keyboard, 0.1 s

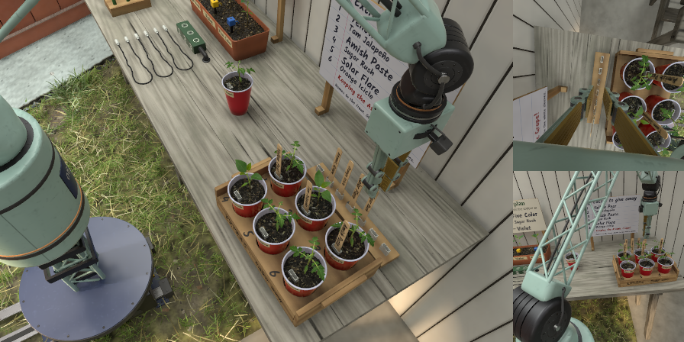R 275 698 482, 0 100 0, -87 0 -49, 26. Base. Camera 1672, 0 80 59, 100 -1 0

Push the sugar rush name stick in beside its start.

> f8
